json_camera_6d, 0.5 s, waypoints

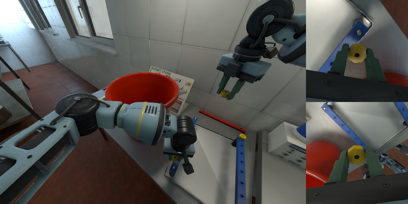R 263 -32 370, 0 77 64, 45 57 -68, 30. L 97 249 456, 0 77 64, -99 -8 9, 30. Base. Head 0 40. Camera 616, 0 -77 -64
{"right": {"position": [0.263, -0.032, 0.370], "rotation": [0.892, -0.286, 0.350, 0.452, 0.572, -0.684], "gripper": 0.030}, "left": {"position": [0.097, 0.249, 0.456], "rotation": [-0.122, 0.631, -0.766, -0.993, -0.078, 0.094], "gripper": 0.030}, "base": [0.000, 0.000, 0.000], "head": [0.001, 0.697]}

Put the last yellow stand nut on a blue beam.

{"right": {"position": [0.263, -0.032, 0.370], "rotation": [0.892, -0.286, 0.350, 0.452, 0.572, -0.684], "gripper": 0.021}, "left": {"position": [0.100, 0.251, 0.462], "rotation": [-0.117, 0.636, -0.763, -0.993, -0.071, 0.093], "gripper": 0.021}, "base": [0.000, 0.000, 0.000], "head": [0.002, 0.697]}
